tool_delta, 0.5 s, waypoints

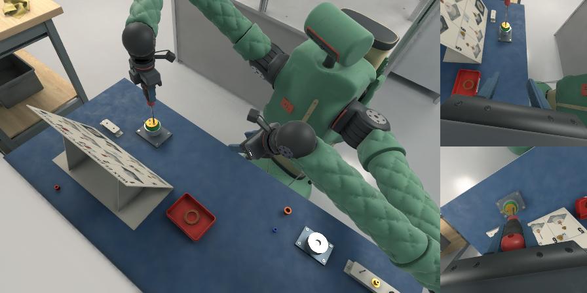R -181 667 649, 0 100 0, 62 0 -78, 32. L 113 629 449, -46 75 48, 73 0 69, 58. Base. Camera 900, 7 82 56, 100 -8 0

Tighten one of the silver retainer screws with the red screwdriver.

R501498500500501374468 L500500500 B500500500
